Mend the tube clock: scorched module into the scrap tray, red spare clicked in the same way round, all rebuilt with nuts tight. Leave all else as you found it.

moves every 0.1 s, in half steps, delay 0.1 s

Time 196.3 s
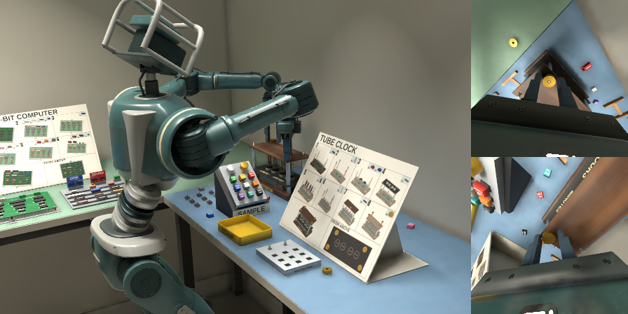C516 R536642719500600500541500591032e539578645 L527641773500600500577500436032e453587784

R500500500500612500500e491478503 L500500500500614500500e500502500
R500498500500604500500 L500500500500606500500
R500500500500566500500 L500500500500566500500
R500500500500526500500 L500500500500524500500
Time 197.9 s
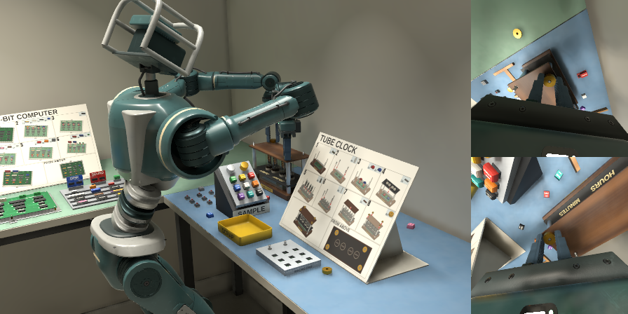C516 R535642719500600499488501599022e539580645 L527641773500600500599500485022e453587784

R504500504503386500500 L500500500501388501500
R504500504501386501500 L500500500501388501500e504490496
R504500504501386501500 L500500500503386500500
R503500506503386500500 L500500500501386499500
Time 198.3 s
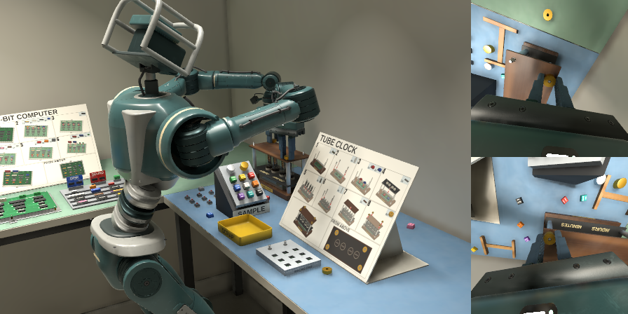C516 R536642719500600499418500558022e540583645 L527641773500600500578500563022e453585784

R501500504503386500500 L500500500500386500500e503490497
R501500504503386500500 L500500500500386500500
R501500504503386500500 L500500500500388500500
R500500506501386501500 L500500500501386499500e499490499
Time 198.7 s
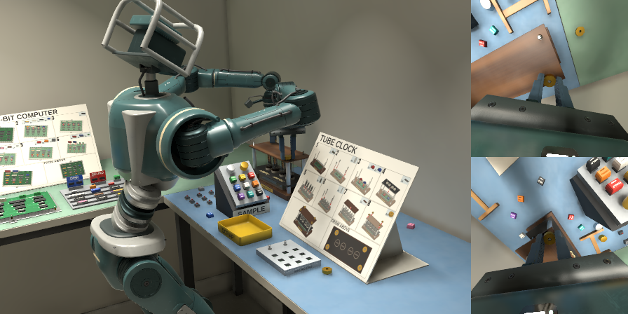C516 R536642719501600499405500469022e541586645 L527641773500600500495500600022e453583783

R500500506501386501500 L500500500503386500500
R499500504501386501500 L500500500501386501500
R499500504501386501500 L500500500500386500500e501488496
R499500504501384501500e500504503 L500500500500386500500
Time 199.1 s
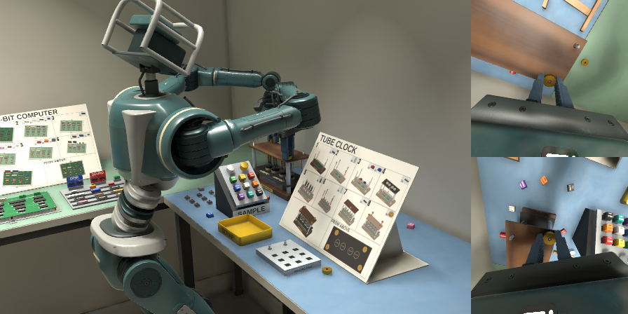C516 R536642719501600499459500409022e541588645 L527641774500600500423500564022e453581783

R497500503500384503500 L500500500500388500500
R497500503500386503500 L500500500503388500500
R499500501500386503500 L500500500503386500500e503486494
R499500501501386501500 L500500500501386499500
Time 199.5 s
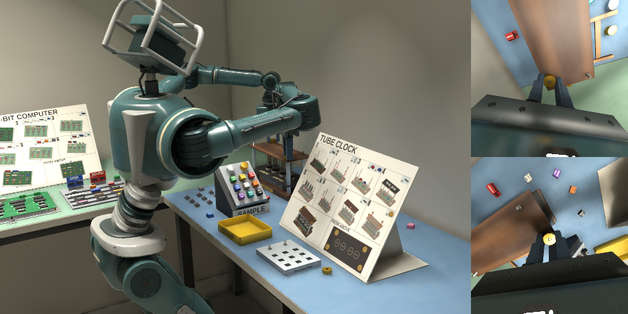C516 R536642719501600500530499405022e541589645 L527641773500600500400500497022e453579782

R499500501501386501500 L500500500501386499500
R499500501500386500500 L500500500501386499500e503486494
R500500500500394500500 L501500501501394499500
R500500500500432500500 L501500501501432499500
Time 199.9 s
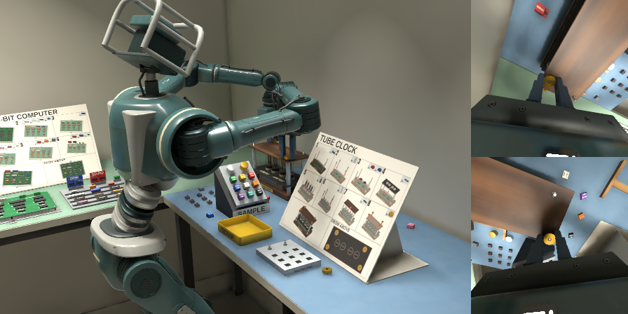C516 R536642719501600500595499467022e541591645 L527641773500600500443500418022e453576781

hold
hold
hold
R500500500500546500510 L501500501500546500510
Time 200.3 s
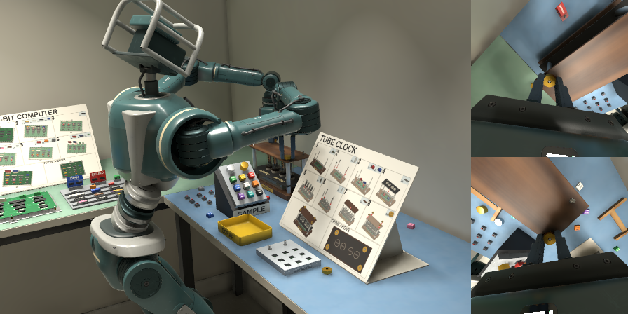C516 R536642719501600500599499487022e542591645 L527641773500600500461500408022e453576781

R500500500500592500500 L500500500500592500500e500506503
R500500500500612500500 L500500500500612500500
R500500500500612500500 L500498500500614500500
R500500500500614500500e499488499 L500500500500614500500e499510504
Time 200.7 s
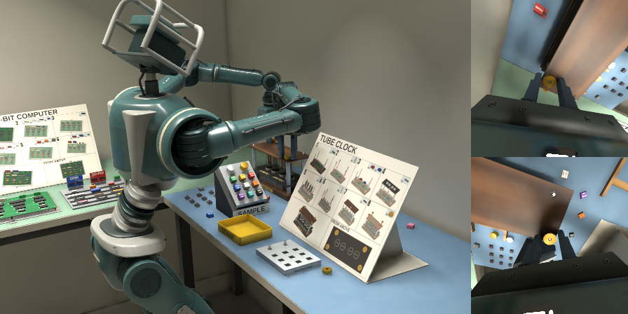C516 R536642719501600500579500439032e541590645 L527641773500600500420500440032e453577781

R500500500500614500500 L500502500500612500500
R500500500500614500500 L500500500499612501500
R500502500500612500500 L500500500499614501500e500510503
R500500500500612500500 L500500500499614501500
